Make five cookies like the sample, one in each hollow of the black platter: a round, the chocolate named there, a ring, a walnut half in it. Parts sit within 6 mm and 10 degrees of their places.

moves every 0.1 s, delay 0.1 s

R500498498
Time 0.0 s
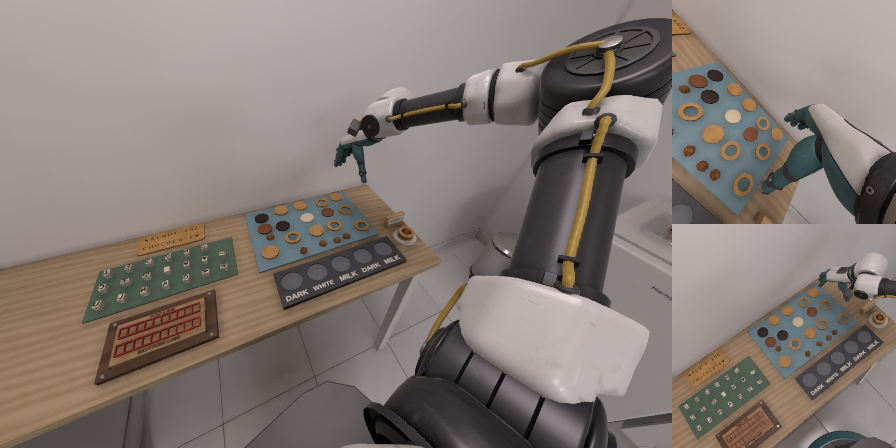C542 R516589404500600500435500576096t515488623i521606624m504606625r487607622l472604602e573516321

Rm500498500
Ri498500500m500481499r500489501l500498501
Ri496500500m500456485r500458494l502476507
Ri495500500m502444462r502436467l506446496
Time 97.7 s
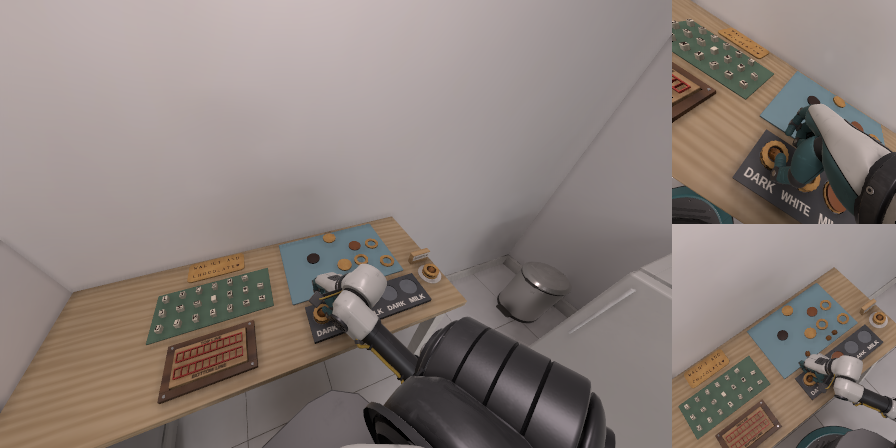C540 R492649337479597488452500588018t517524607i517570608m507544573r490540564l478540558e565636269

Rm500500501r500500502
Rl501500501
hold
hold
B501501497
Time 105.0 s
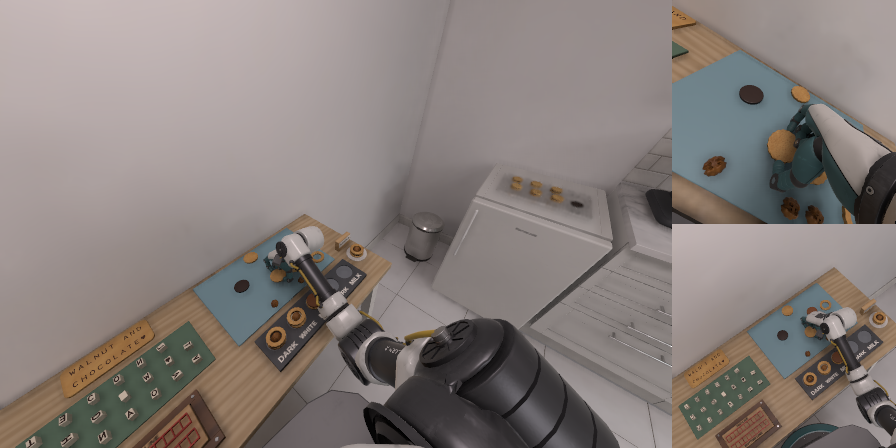C540 R453664370487597481418500557032t515514609i516579609m507544567r490541559l478540553e519632299

R514486501
R525483502
R535485502
R544490504
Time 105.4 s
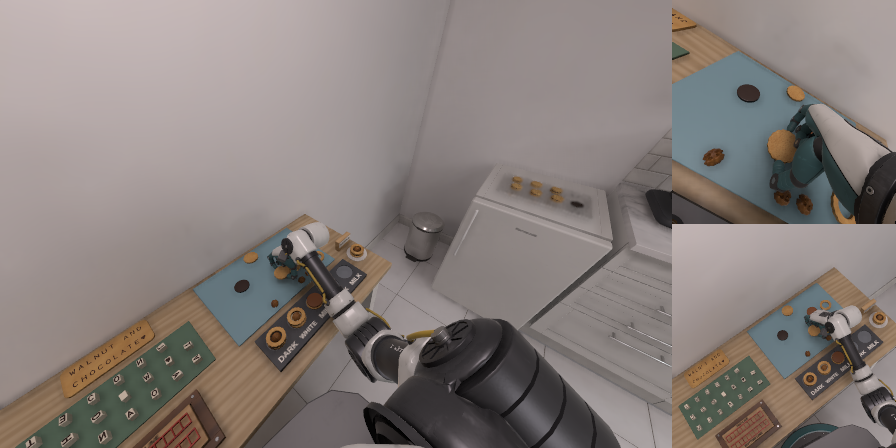C540 R460659371487597481418500557032t515514609i516579609m507544566r490541559l479540553e529632302

R550495505
R552498505499499501500
R552499505
R550499505
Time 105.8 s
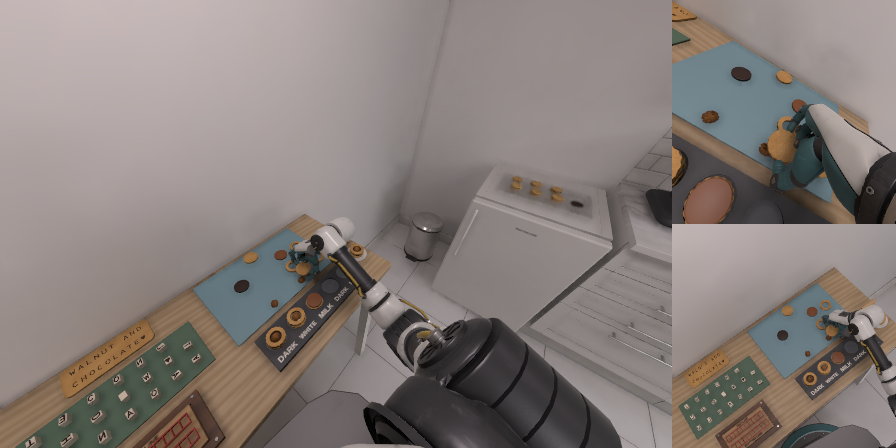C540 R480658374487597480417500556032t515514609i516579609m507544566r490541559l479540553e554627306

R549498504
R545498504
R540500504
R533504503
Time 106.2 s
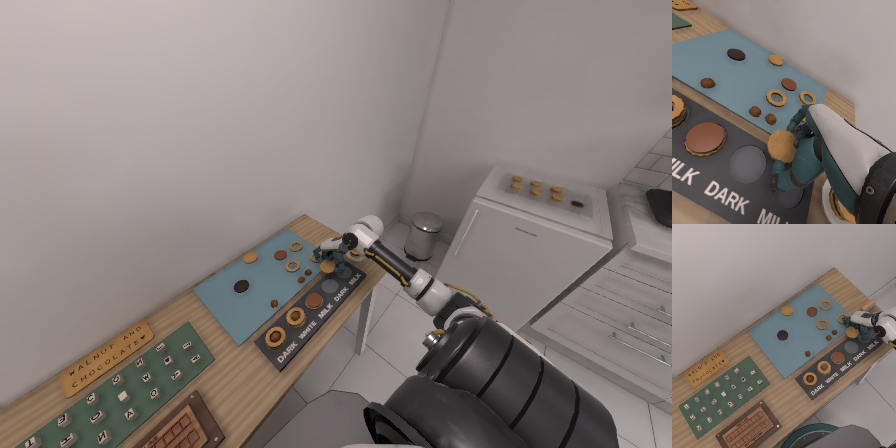C540 R499658376486597480417500556032t515514609i516579609m507544566r490541559l479540553e576613309

R526509503
R516513501
R508514500
R502512499
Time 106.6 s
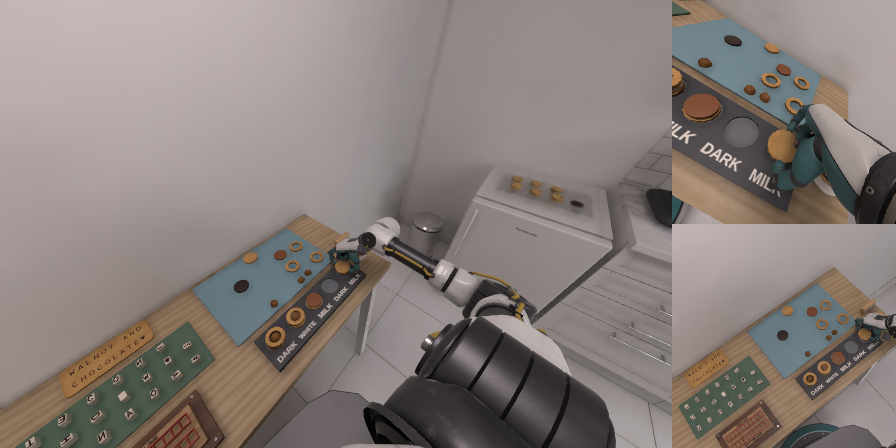C540 R509662377486597480417500556032t515514609i516579609m507544566r490541559l479540553e581609309

R500508500
R499503500
hold
hold
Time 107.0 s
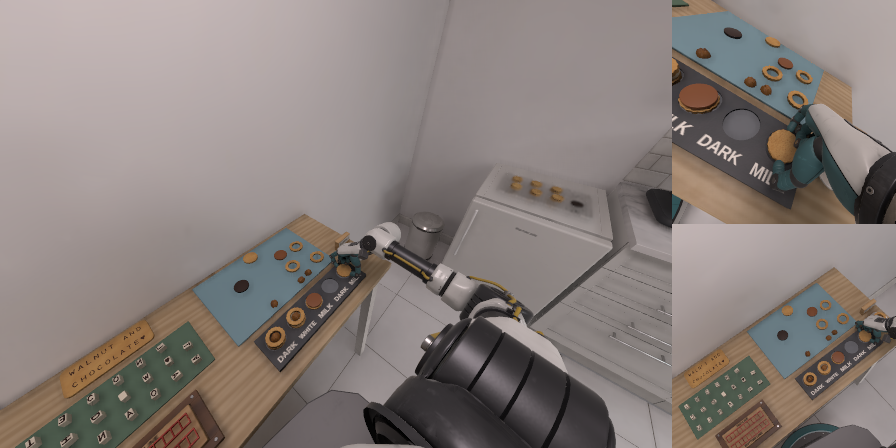C540 R509666377486597480417500556032t515514609i516579609m507544566r490541559l479540553e580610308

hold
R499496499t501502499i500498500
R499492499t500501500i500499500
R499484499t499498503i499502504
R497479499500501500500t499497506i500504507
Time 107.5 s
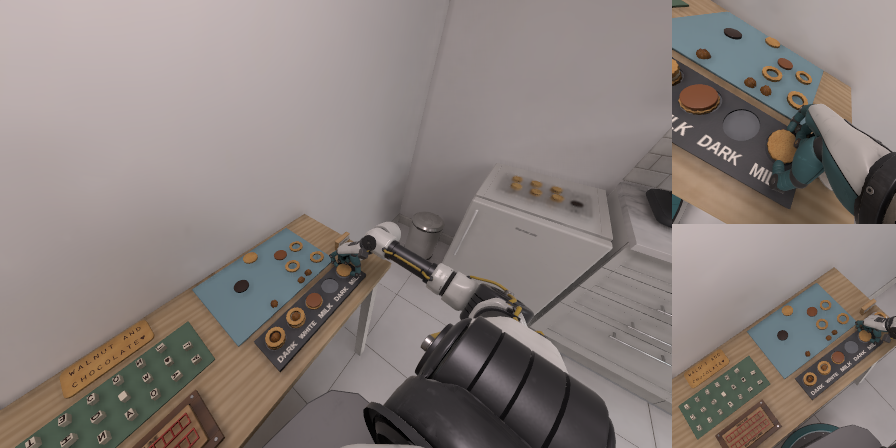C540 R509665377486597480417500556033t516514609i516579609m507544566r490541559l479540553e581610308

R485481502500505500500t499497505i500503505
R471488504500508500500i500502503m500500502r500500502l500500502
R457495507500512500500i500501501m500499505r500499504l501498503
R448498509500515500500m500500506r500499504l501498503
